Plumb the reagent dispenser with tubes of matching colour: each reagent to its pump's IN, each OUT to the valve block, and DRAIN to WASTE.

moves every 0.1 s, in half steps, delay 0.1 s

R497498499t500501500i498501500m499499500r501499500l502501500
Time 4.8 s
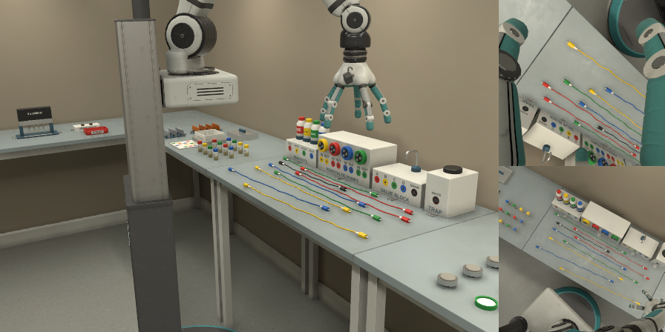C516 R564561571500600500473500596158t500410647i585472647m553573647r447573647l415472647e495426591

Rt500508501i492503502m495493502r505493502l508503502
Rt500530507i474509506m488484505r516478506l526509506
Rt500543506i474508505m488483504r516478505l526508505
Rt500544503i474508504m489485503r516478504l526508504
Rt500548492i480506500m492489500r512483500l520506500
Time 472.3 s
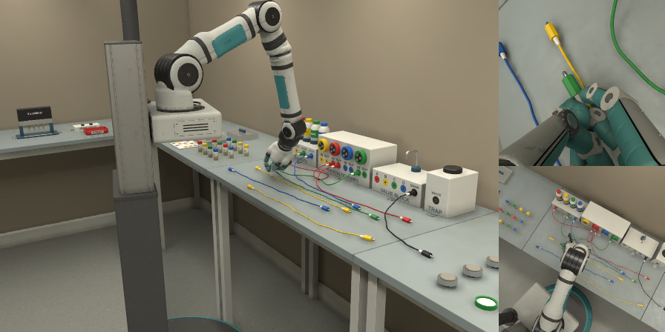C516 R515637720470576557536564433020t500530592i510498648m496491630r507487611l491498647e507492665

Rt500498507i493502496l506499497
Ri492499496l507498497
hold
R500496496500502500500
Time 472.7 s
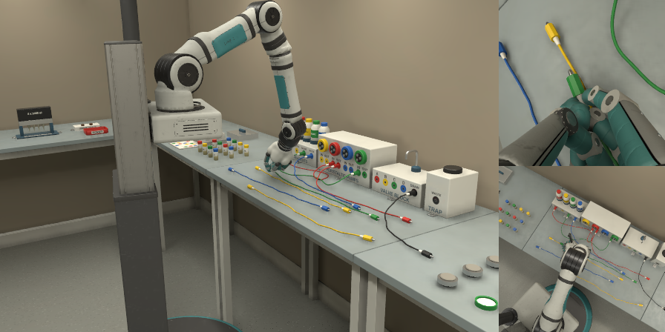C516 R515637720470576557536564433020t500530593i510499648m496491630r507487611l492497647e507492665

R507486491501506502500t500498507i497498498l501501499
R515478482502512503500i496497498
R527478468503522505500t500498506i495496498l500502499
R541482455505530509500i493497497
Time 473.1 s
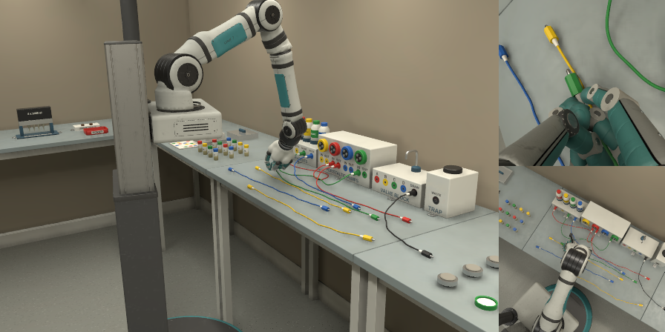C516 R518634717474575560529566430020t500530593i510496648m496491630r507487612l490498648e508490662

R548484448506534510500i492499496l503501498
R552484446505536509500i492502496l506500497
R552484446505538509500
R552484446505538509500
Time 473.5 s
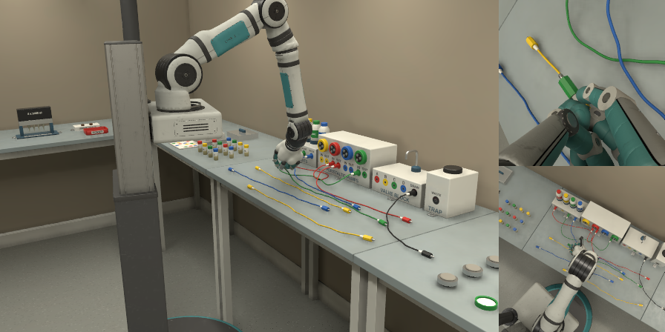C516 R528631708484572568508570429020t500530593i507494647m496491630r507487611l489498648e513488651

R551484444504538507500
R551486444504538507500
R551490444504538507500
R552496443504538507500
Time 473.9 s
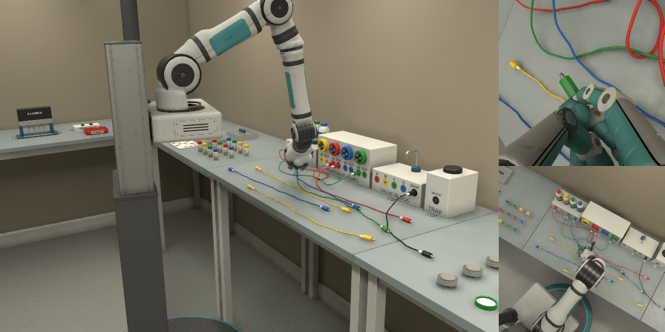C516 R540628696500569573484572432020t500530593i507495647m496491630r507487611l489498648e516486641

R552498443503538505500
R551502444501538506500
R551502444501538506500
R551504444500538507500i501503500l505499498
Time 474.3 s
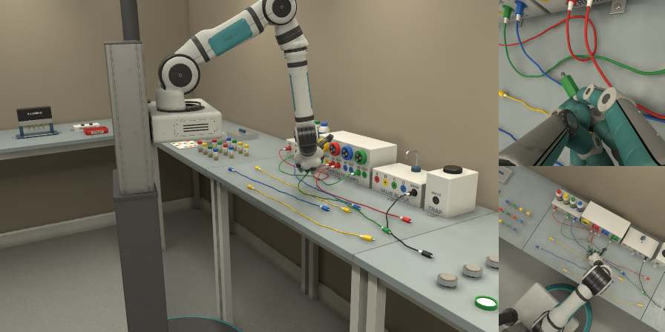C516 R551628684517568572462572441020t500530592i507495647m496491630r507487611l489498648e518487634

R551504444501538509500i502506499l508498497
R551504449500536507500t500498507l508497497
R550502459499534505500i500505498l509497496
R546502468498530504500t500498507i495501497l508499496
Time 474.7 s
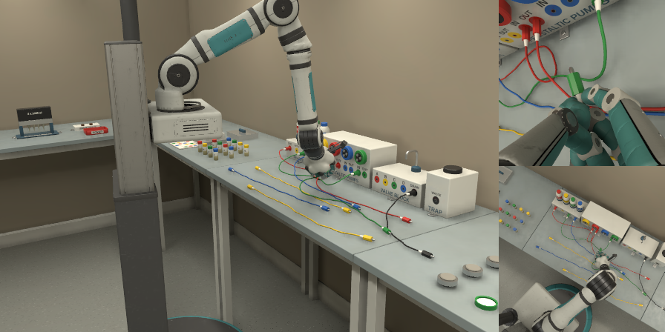C516 R563629673531569565444569454020t500530593i511500647m496491629r507487611l492496647e519487629

R537502480497522502500i492497497
R529502490497516502500
R520500498498512501500
R517500501498510501500t500497505i497496500
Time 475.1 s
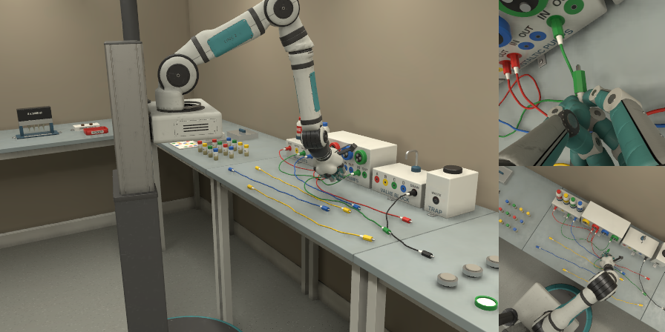C516 R571630669540571558436567463020t500530593i510500647m496491629r507487611l492495647e519488629

R526500505498514501500i495495499
R537502508498520501500t500497506i494496499
R544502516497522502500i493496498m494497494
R545502520497520502500t500498507i492496497
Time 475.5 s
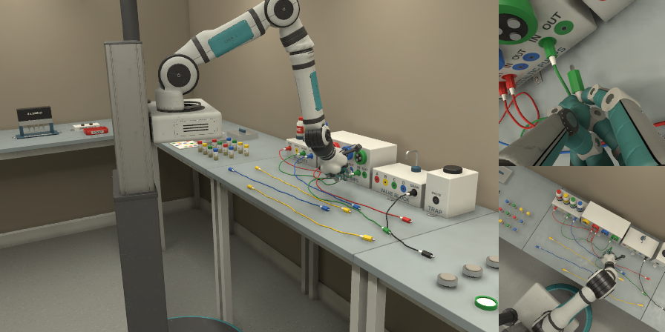C516 R578631671545572553431566469020t500530592i510498648m496490629r507487611l492494647e519489633

R536502518498512501500t500498507i491497496
R526502512
hold
hold
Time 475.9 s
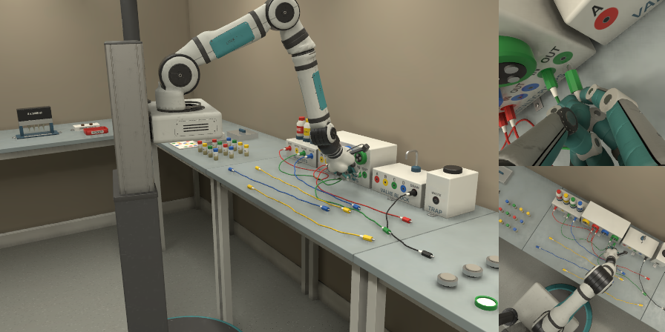C516 R585632674548573548428565474020t500530593i509497648m496490629r507487611l492494648e520491636

hold
hold
R502502499501488497500
R503504498500480496500
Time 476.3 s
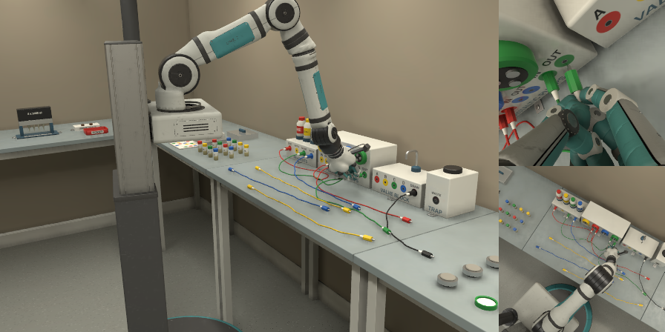C516 R585632674548573549429565473020t500530592i509497648m496491629r507487611l491494648e520491635

R506502499500484496500
R508498502
R507498503
R508498505502500499500
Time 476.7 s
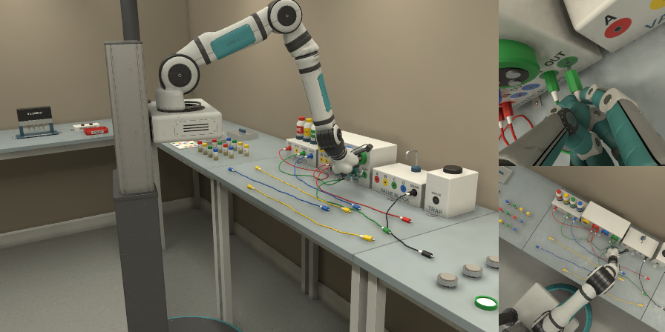C516 R587633675545572553433566466021t500530593i509497648m496490629r507487611l491494648e521493634

R510498506507500489500
R514498508512500477500
R516500507517500469500t500498506
R517498506518502468500t500498506i496495499l509499496
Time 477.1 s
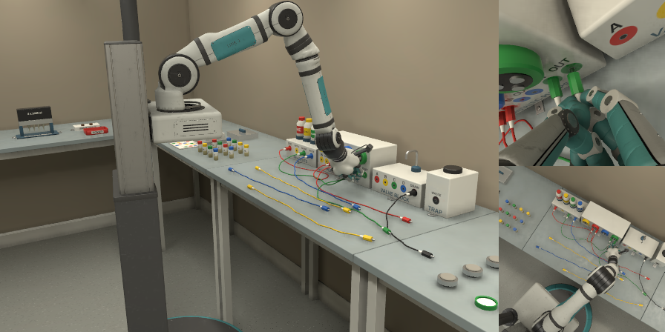C516 R589633676553562558443577471020t500530592i507502646m496491630r507487612l491496648e523498634

R514496503513502478500i499491501l507499497
Ri500490502l507498497
Ri501489502
Rt500498507i502489503l506498497
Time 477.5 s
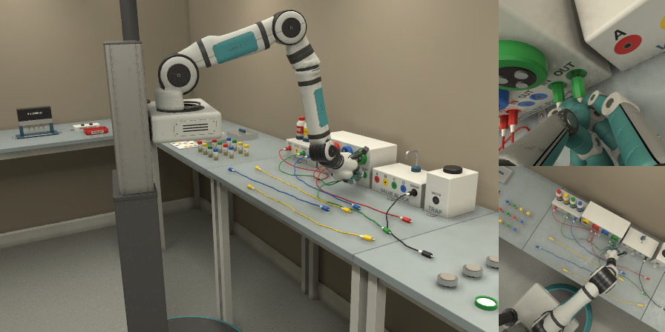C516 R589633676558554561449582475020t500530592i506504645m496491630r507487611l490497648e525501633

R512494505502500496500i505491504m492492485r506496483
R515492502506500490500t500498507
R518492503510500482500i506491505m492492485
R521494504513502478500i507489505m491493484r505496483l504497499
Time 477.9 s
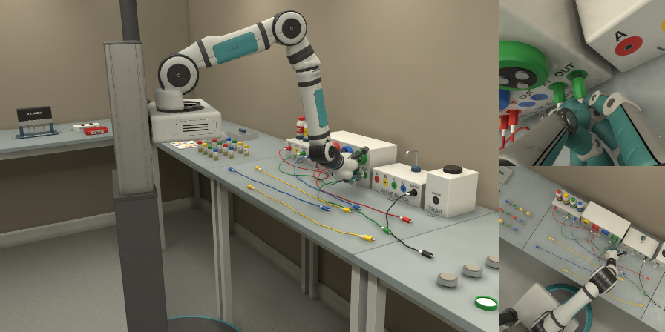C516 R590632676560551562452585477021t500530592i507506644m496490628r507487610l490498647e526504633

R520494507511502479500i508488506l503495499
R520492507507502484500i498492501l508496497
hold
hold
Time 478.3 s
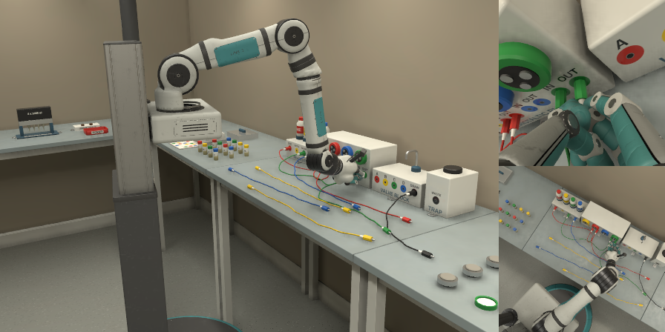C516 R591632677565541564461590482022t500531592i506507643m496490627r507487609l490499647e527508633

R503496501495500508500t500497508m495497494r504498494
R493500497491500517500i499495501r504498493l505498498
R493500497494502513500t500497508i498497500
Ri497500498r504498493l505502497
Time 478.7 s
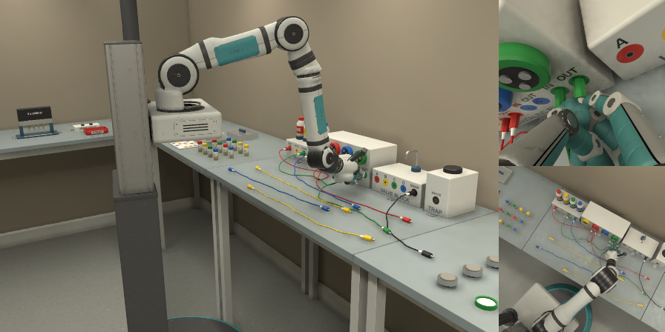C516 R591633676562548563455587478021t500531593i507504645m496490628r507487610l490496647e526504633

R498498497i496501498m495497494l505503497
R498498497t500497506r504498493
Ri503499501l497499501
Rl497498500
hold
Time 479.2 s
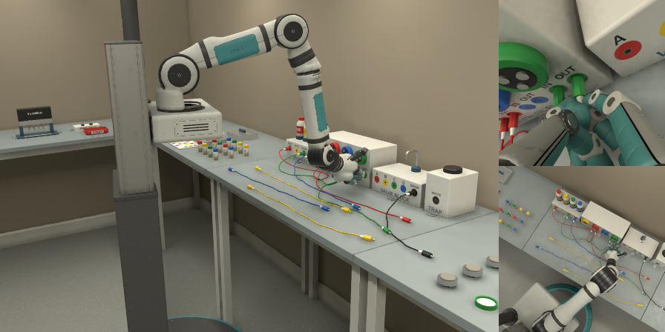C516 R590633676562549562454586478020t500530591i509504646m496491629r507487611l488495648e526504633

Ri503499500l497499500
Rt500498507i503496500l497500500
Rt500498508i502495501
Rt500498508i502494500
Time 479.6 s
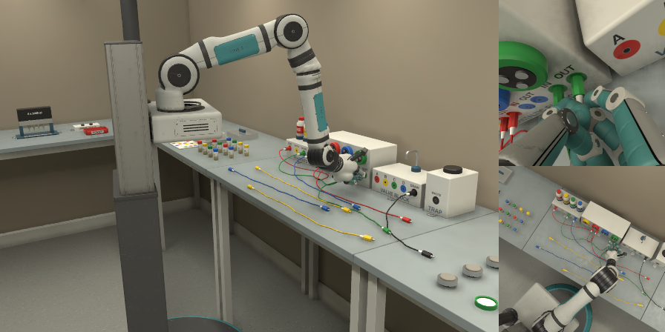C516 R590633676562549562454586478020t500530593i512500646m496491629r507487611l486494648e526504633

Ri503495500l499501499
Ri503497500
Rt500497506i503498501r504498493
Rt500497506
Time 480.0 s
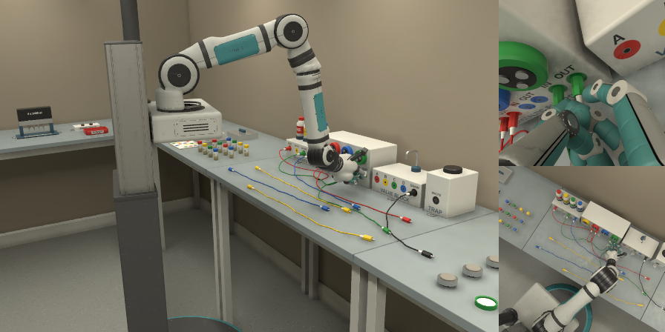C516 R590633676562548562454586478020t500530591i515496646m496491629r507487611l485495647e526504633

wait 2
R486486492499500505500t500498509m491492484r505496483
R475474485499502514500
R468466482500510528500t500498508m491492484r505496483
R466470483501520541500m491492484
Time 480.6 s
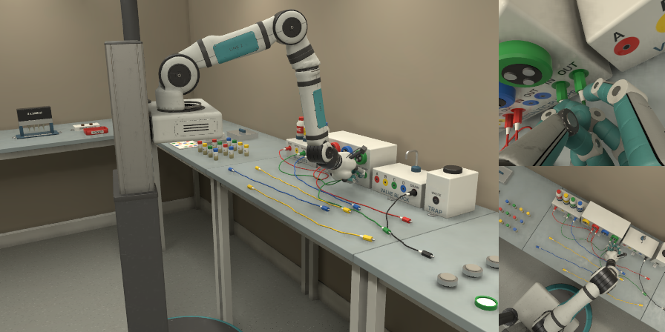C516 R586629674558555560444581480022t500531593i515496647m496490627r507487609l485495647e523496632

R468470482498528548500
R472474477495532550500m491493484
R475480470493536546500
R480488466491540543500
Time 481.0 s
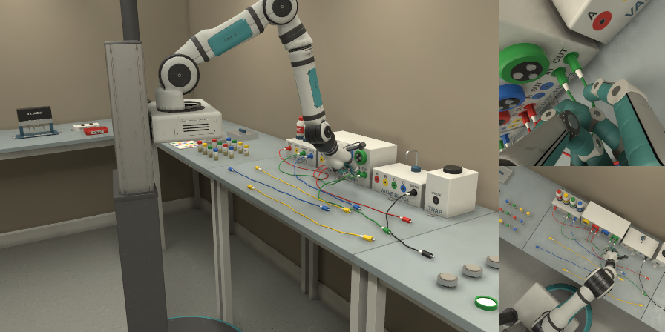C516 R580625670549573548420559492021t500531591i515496647m496490627r507487609l485495647e515482633

R485494463488546538500
R490498459485548534500
R492502458482550529500
R491504457479552524500m491493484
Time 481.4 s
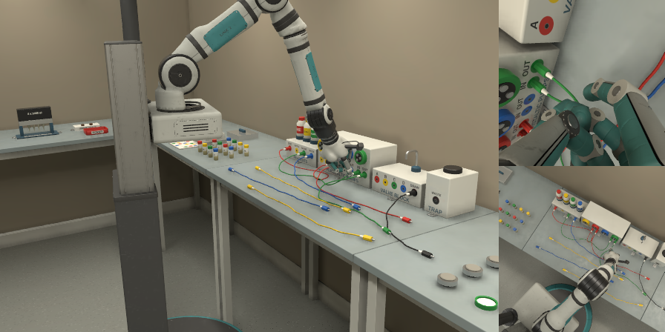C516 R577625660539589523409535521022t500531592i515495647m496490626r507487609l485495647e510476635

R490504459479552519500
R491504461479550515500
R493506460478552511500
R493506460475554505500
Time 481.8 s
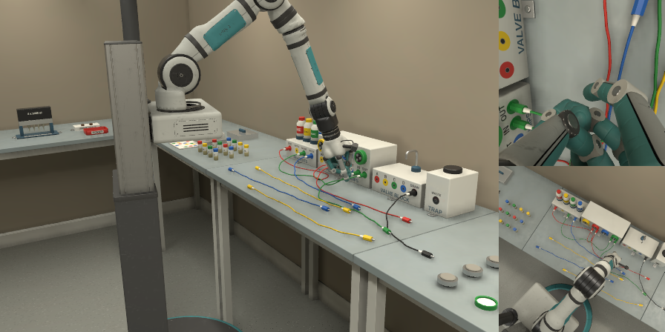C516 R575626651532595498416529546022t500531591i515495647m496490626r507487609l485495647e509477639

R494510462472554500500
R496516465470554497500
R498522469471552490500
R500526472470548485500
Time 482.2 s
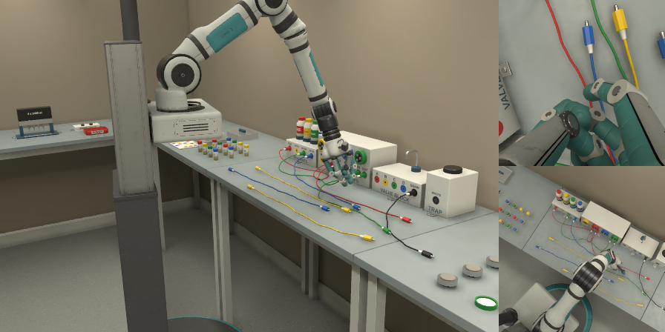C516 R574629642525590465443543570022t500531591i515495647m496490626r507487609l485495647e512484646

R503528477472540484500m491493484
R504526484476534484500
R503520489482524485500
R501514490487516487500m491493483
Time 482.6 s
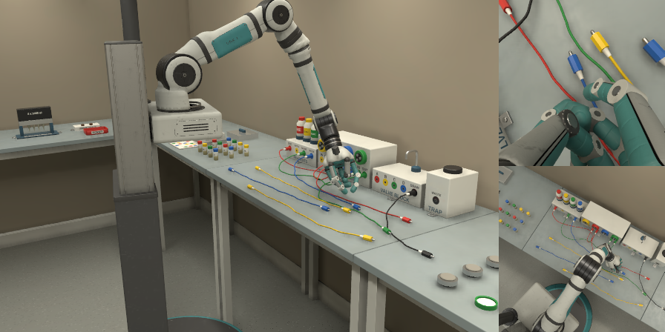C516 R575634638523580445465560572022t500531591i515495647m496490626r507487609l485495647e516495653

R500506493493508492500
hold
hold
R503506489t500497506m495498494r503498494
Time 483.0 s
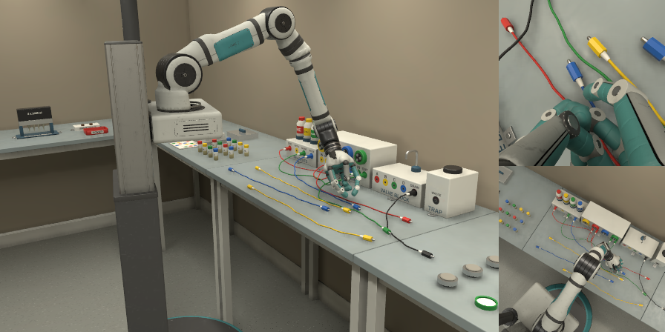C516 R575635637524576440472564571022t500531591i515495647m496490626r507487609l485495647e517498654

R507512480t500497507m495498495
R512518470t500497508
R514520468t500497509m495498495r503498494
R508522474r503498494
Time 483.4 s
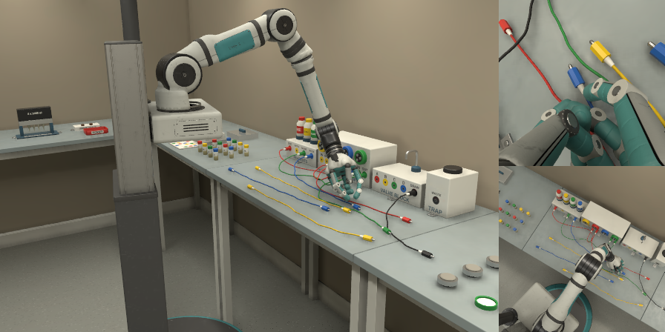C516 R577638633523576440472564571021t500531592i515495647m497491627r508487610l485495647e519501651

R503520486r503498494
R498512497t500497506m495498495r503498494
R495502503t500497506
R496498505r503498494
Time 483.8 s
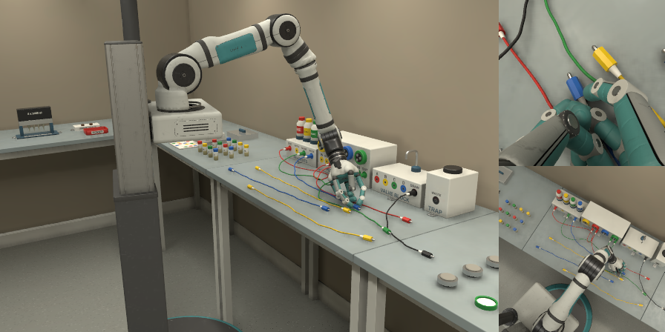C516 R578642631523577440472564571020t500530591i515495647m497491628r507488610l485495647e520503651

R497498502t500497507
hold
Rt500498508
Ri497501500l503501500
Rt500498509
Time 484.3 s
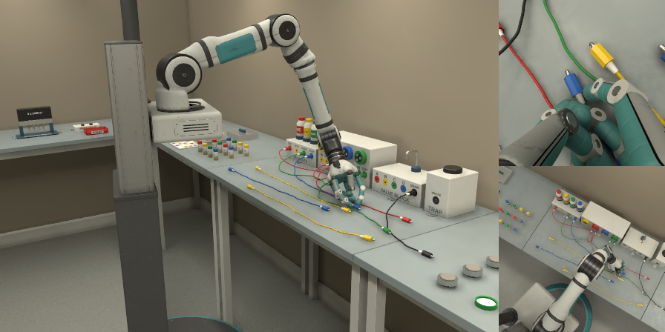C516 R578642632524577440472564571020t500530592i515495647m497491628r507487610l485495647e520503651

hold
Ri497501500l503501500
Rt500497506i497501500r503498494l503501500
Rt500497505l503501500
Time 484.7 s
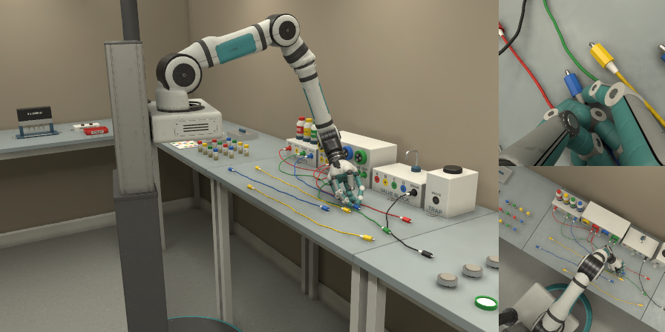C516 R578642632524577440472564571020t500531592i512497647m497492629r507488611l488496647e520503651

Ri497501500l503501500
Rt500497507i497501500l503501500
hold
Ri497500500l503500500
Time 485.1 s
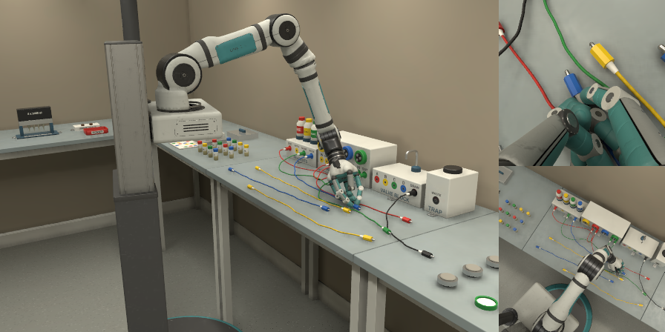C516 R578642632524577440472564571020t500530591i510497648m497492628r507487611l490497648e520503651

Rt500498508i496500499l504500499
Ri494500498l505501498
Rt500498508i494501497l506501497
Ri495501497l505501497
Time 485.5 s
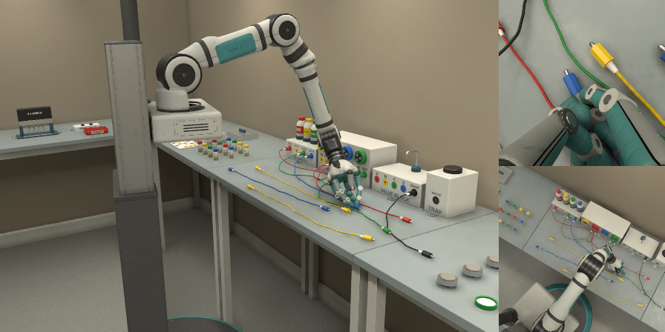C516 R578642632524576440472564571020t500530592i509497648m497492629r507487611l491497648e520503652

Rt500497506i497501498
R498496497
R499494498
R499492498
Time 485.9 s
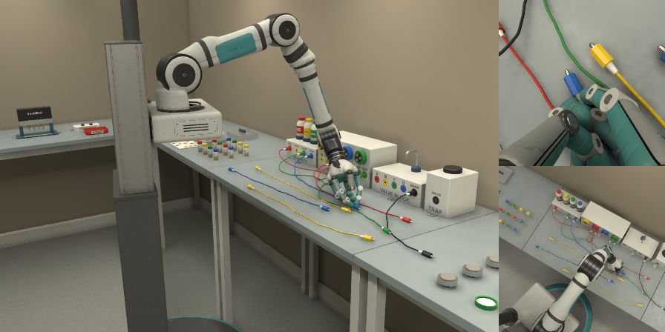C516 R578641632524577440472564571019t500530591i510498648m497492629r507487611l491497647e520503651

R499490498i498500499l502501499
R499490498t500498507i497499498l502501498
R501490497t500498508
R499490498t500498508i496498498
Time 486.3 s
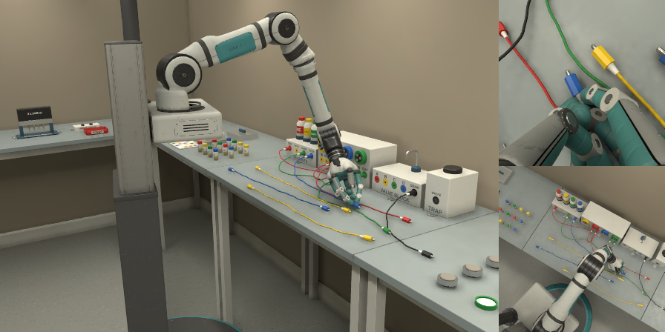C516 R578640632524577440472564571020t500530592i509497647m497492629r507487611l491498647e520501651

R499492498i495499498l505500498
Ri494499497
hold
hold
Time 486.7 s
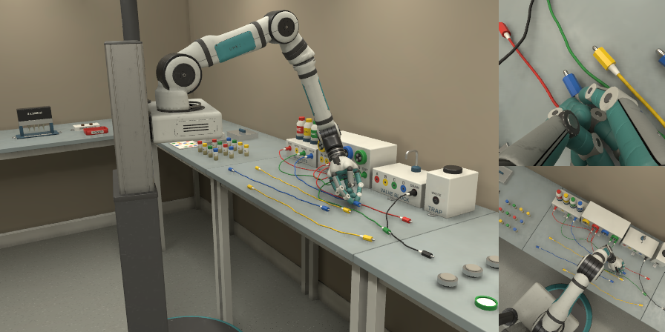C516 R578639632524577440472564571020t500531592i509496647m497492629r507488611l490497648e519501651

hold
R506498499500494500500
R514498501500490500500
R525498504500484500500
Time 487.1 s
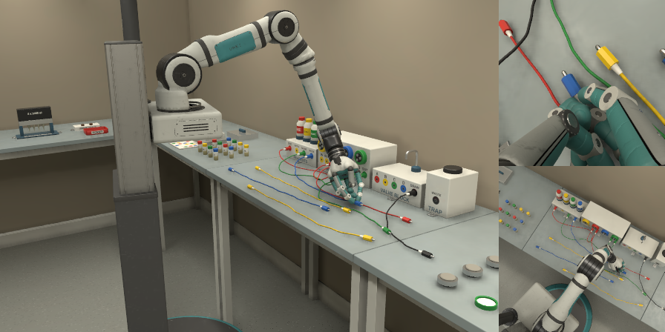C516 R579639632526576441469564570020t500531593i508495647m497492629r507488611l490497648e520501651

R532498507500480500500
R531498505502480499500
R523500503502484499500
R514506501500490500500
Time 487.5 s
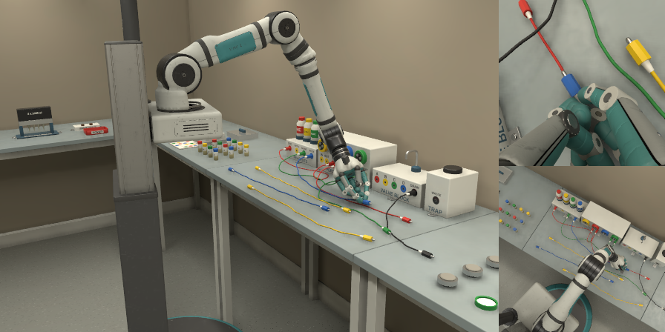C516 R586639634533577445460564565020t500531592i508495647m497492629r507488611l490497648e520501650

R506512499500494500500
hold
R499502498
hold
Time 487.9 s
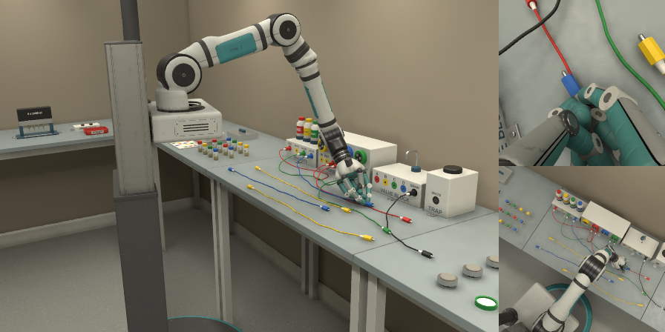C516 R587641634535577446458564564020t500531593i508495647m497492629r507488611l490498648e521503650

hold
Ri503499500r503498494l497499500
hold
hold
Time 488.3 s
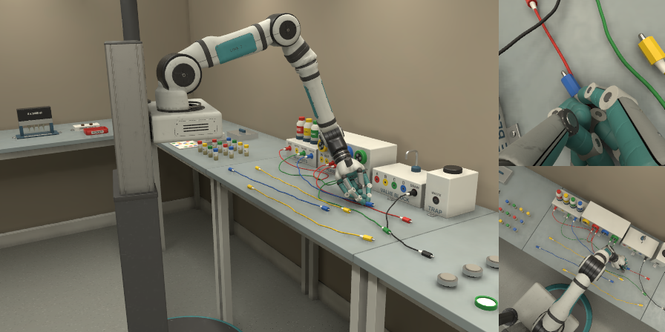C516 R587641634535577446458564564020t500531592i510494647m497492629r507488611l488497648e521503650

Rt500497506i503500501
Rt500497505i503500500m496497495r503498494
Ri503501500l499499500
Rl499499500
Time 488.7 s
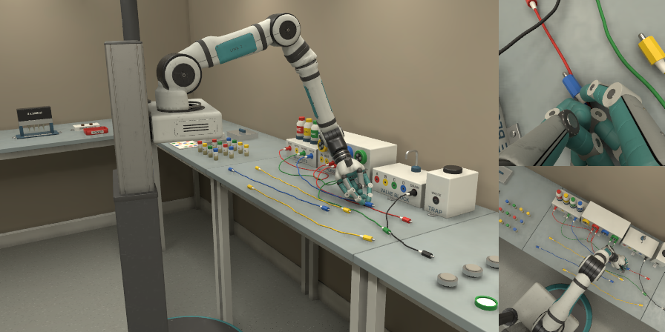C516 R587641634535577446458564564019t500530591i513495647m497492629r507488611l487496648e521503650

Rt500498507i501501500
Rm495497495
Rt500498508
Rt500498508l500500499
hold
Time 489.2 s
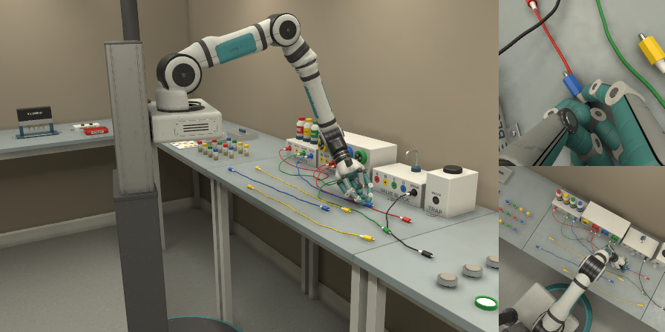C516 R587641634535577446458564564020t500530593i514495647m496491629r507487611l487496648e521503650

Rm495496494r504498493
R498498497500496500500t500497506m495496494r504498493
R496500498500490500500t500497506
R495502496500486500500
